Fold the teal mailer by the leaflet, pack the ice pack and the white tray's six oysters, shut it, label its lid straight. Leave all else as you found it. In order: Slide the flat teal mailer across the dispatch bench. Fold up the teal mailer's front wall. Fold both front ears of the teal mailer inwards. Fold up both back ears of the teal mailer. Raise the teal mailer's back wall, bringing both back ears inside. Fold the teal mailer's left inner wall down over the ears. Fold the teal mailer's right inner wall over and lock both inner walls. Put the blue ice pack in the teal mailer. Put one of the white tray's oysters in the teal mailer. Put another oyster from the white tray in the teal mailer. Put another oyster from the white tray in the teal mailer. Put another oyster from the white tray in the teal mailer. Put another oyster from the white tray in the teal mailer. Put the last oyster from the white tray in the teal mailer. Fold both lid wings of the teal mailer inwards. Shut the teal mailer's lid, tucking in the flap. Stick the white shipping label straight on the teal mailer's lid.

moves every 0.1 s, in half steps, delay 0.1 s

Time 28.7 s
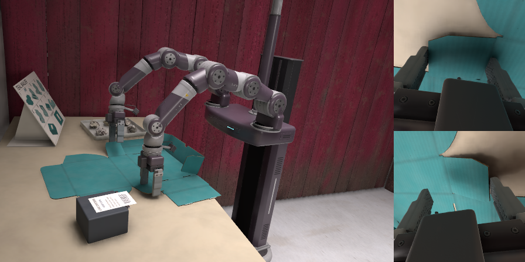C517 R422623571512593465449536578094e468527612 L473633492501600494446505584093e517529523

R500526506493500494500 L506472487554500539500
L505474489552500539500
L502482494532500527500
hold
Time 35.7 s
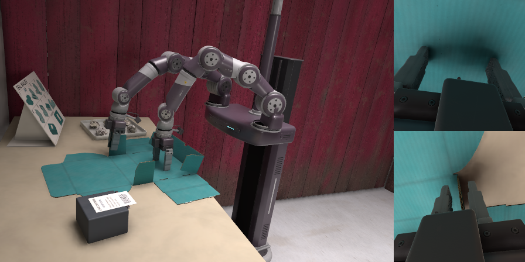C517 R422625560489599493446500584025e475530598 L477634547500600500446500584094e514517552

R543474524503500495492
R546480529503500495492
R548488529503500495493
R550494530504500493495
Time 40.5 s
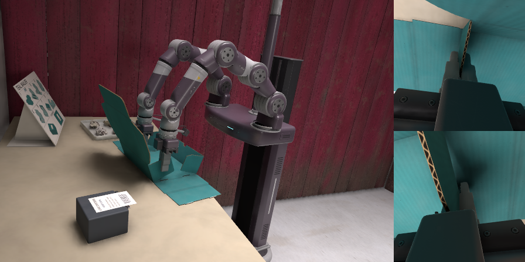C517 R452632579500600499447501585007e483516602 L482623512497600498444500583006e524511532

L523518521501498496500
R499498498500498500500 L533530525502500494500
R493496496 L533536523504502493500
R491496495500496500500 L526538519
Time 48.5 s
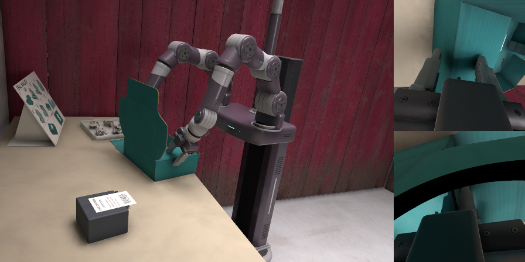C517 R448632577499600499446500584007e481518601 L489615524455584530450448569055e538504525

R502466501501498498518
R496418499499498502500
R499404504499492502509
R503418511500462500500
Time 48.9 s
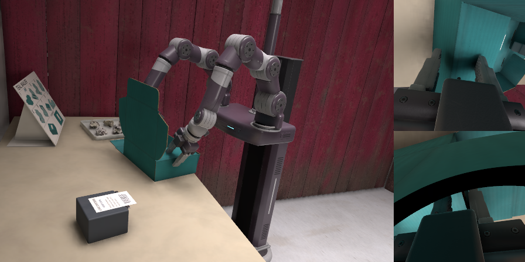C517 R449624577499600499445501583030e484512603 L489615524456584531450448569055e538504525

R506440518502428499514
R508460523502412499500
R510470523502406499512
R507482519502404501500
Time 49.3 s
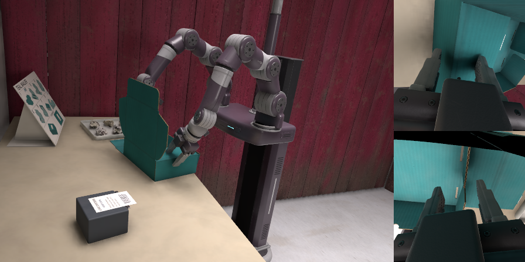C517 R450610580500600499414500551053e489503608 L489615524456584531450448569055e538504525

R505492514502404501512
R502500509502404501500
R501506504500408500511
R499516502500424500500
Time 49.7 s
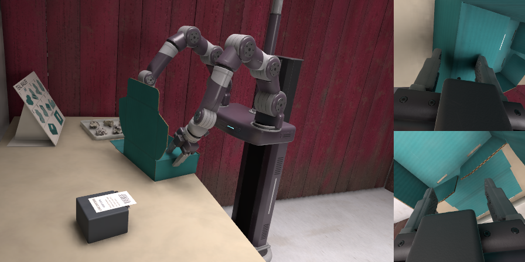C517 R451608582500600500402500481077e491501610 L489615525456584531450448569055e538504525

R499522502500444500506
R502526501500468500500
R502524499500490500489
R503520497
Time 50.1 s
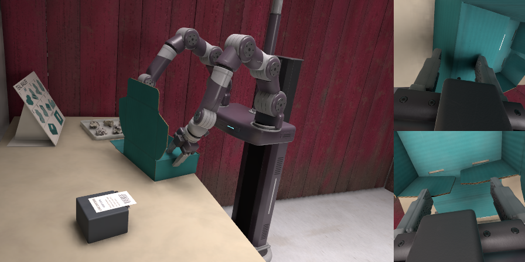C517 R451613582501600500419500441094e489503609 L489615525456584531450448569055e538504526

R505518495499502502480
R507514498
hold
hold
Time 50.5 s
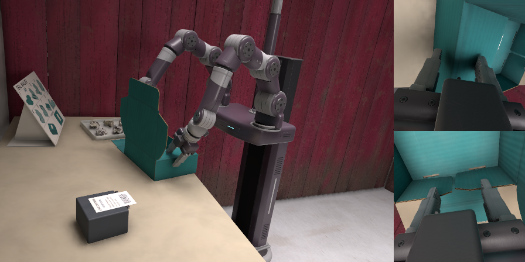C517 R451615581499600500420499441066e488505608 L489616525456585531450449570055e538504526

L501512504487504480500
L502520509475506462500
L501528511470506457500
L500536506468506456497
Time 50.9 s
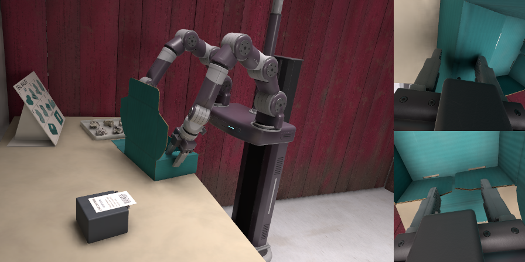C517 R451615581499600500419499441066e488505608 L489618526469592524445462575055e534503529

L501540498470504465500
L505542491472502472493
L506540487476500481500
L508536486479500486492
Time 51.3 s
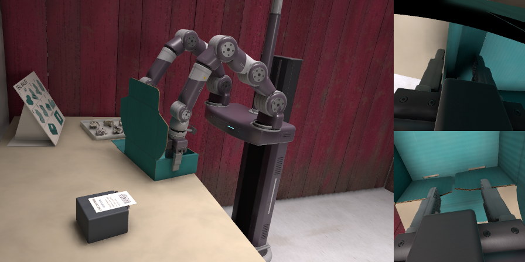C517 R451615581499600499420499441066e488504608 L489626526496600505442493581046e523507536

L509522488486500492500
L509508490493500496481
L509498490495500497500
L509498490495500497490
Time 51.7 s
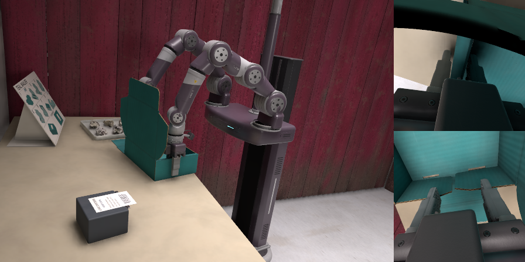C517 R451615581499600499420499441066e489504608 L490631523503600496442505581024e519511538

L504500493495500497490
L501498498497500497492
L502498501496500499492
L502500499497500497492
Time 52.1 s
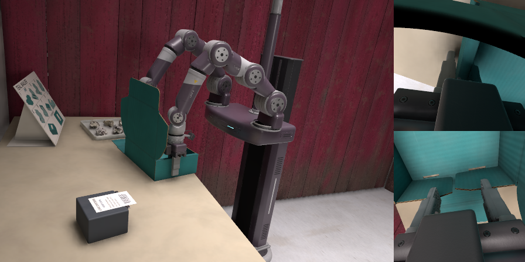C517 R451615581499600499420499441066e488504608 L491630522504600494442507581015e520511537

hold
hold
hold
L502508499497500497500
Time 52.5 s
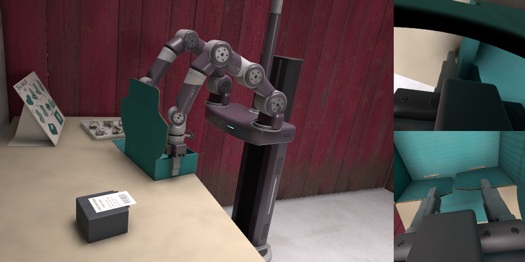C517 R451615581499600499420499441066e488504608 L491630522503600495442506581015e520511537

L502516501
L502524501497500497500
L502530501497500497500
L502530499
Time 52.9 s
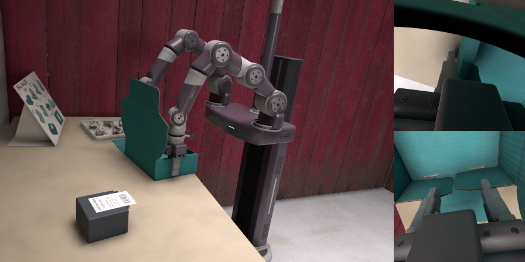C517 R451615581499600499420498441066e488505608 L491631522502600496442504581015e520511536

L504526499497500495500
L504518501501500498500
L501512502504500499500
L504510501
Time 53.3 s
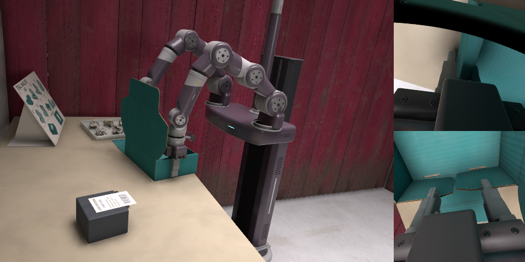C517 R451615581499600499420499441066e488505608 L491632522500600498442502581013e520512536

hold
L502510501501500498500
hold
hold
L500500500500500500500
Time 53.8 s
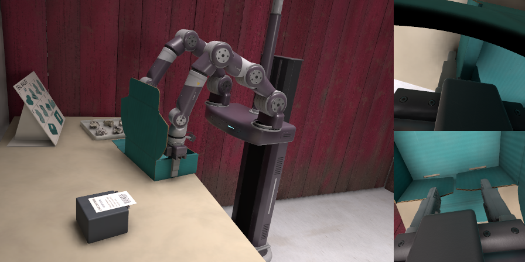C517 R451615581499600499420499441066e488505608 L491632523500600499442501581013e520512535

hold
hold
hold
L500500500500500500510
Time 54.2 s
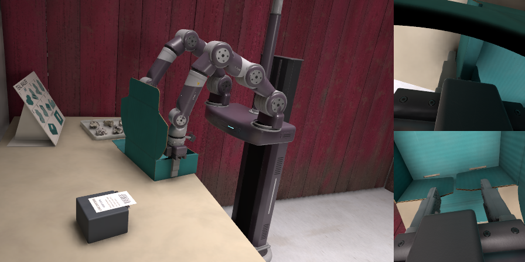C517 R451615581499600500420499441066e488505608 L491632523499600499442501581013e520512535

L500500500500500500508
L502500501
L514498508505500491500
L530498518510500478500
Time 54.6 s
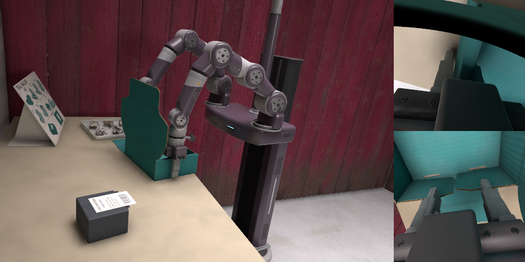C517 R451615581499600500420499441066e488505608 L491632523500600499442501581021e520512535

L537496522511500474500
L537492522511500474500
L525492515509500484500
L511496507
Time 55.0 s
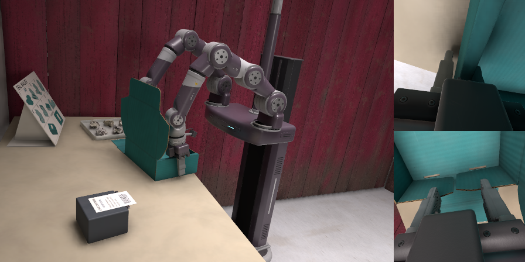C517 R451615581499600500420499441065e488504608 L498631527518598507442504581021e519513536

L504498501501500498500
L502498501501500498495
L500500500
L500500500500500500495
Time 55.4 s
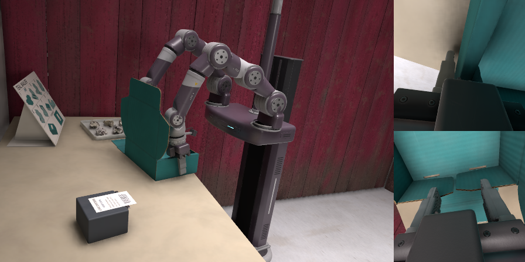C517 R451615581499600499420499441065e489504608 L499631528519598509442505581017e519513535

hold
L502498499498500499495
hold
L502500499
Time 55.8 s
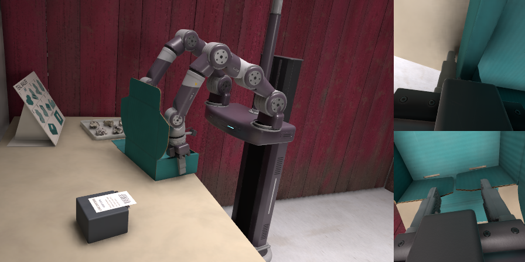C517 R451615581499600499420499441065e488504608 L499630528519598509442504581015e519513535

L502508499
L502518499
L502524499
L502532499
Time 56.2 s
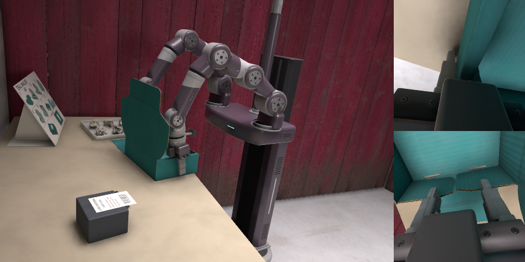C517 R451615581499600499420499441065e488505608 L498631528518598509441504581015e519513535

L504528499499502498500
hold
L506520502
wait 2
L506524502500502494505
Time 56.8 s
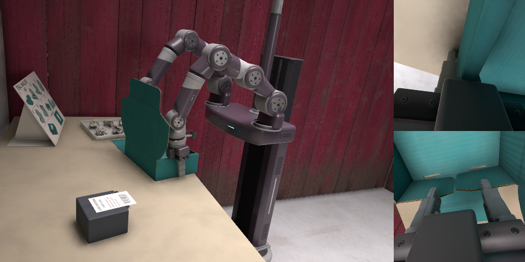C517 R451615581499600499420499441066e488505608 L498633527516598508441503581014e518514535

L506528502
hold
hold
hold
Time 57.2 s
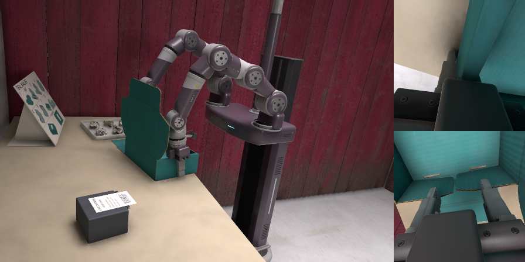C517 R451615581499600499420499441066e488505608 L498633527515599507442503581014e518515535

L508518502503502490490
L508510502
L508502502501500490500
L508496502
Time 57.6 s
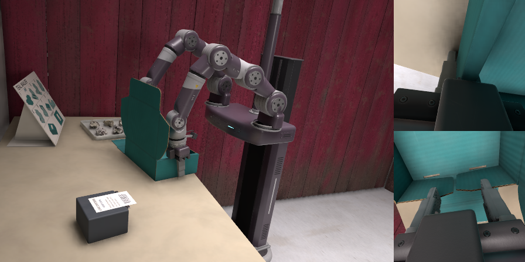C517 R451615581499600499420499441066e488505608 L498633527515599508442502581014e519514535

L508494502
hold
hold
hold
L500500500500500500500
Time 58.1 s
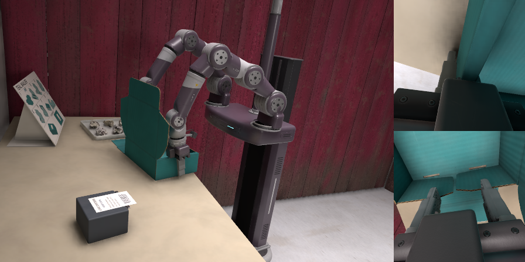C517 R451615582499600500420499441066e488505608 L498632528516598507442503581013e519514535

hold
L502498499
hold
L500500500500500500500
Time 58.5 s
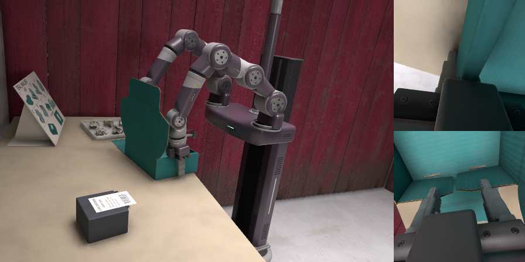C517 R451615581499600500419499441066e488504608 L498632527515599508442502581013e519513535

hold
hold
hold
L502498501500500500510
L502498501500500500509
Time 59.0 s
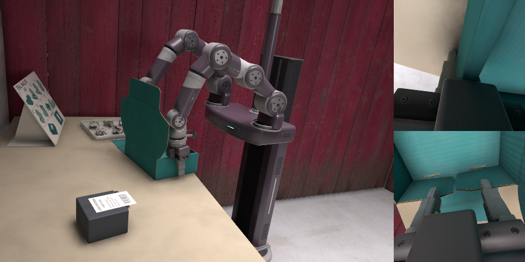C517 R451615581499600500419499441066e488504608 L498632527514599508442502581013e519513535

hold
hold
L502498501499500498500
L507492504500498494500
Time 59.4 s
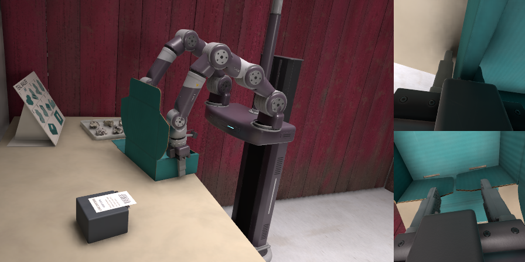C517 R451615581499600499419499441066e489504608 L498632527515599508442502581022e519513535

L511486505500498492500
L508488502500498494500
hold
hold
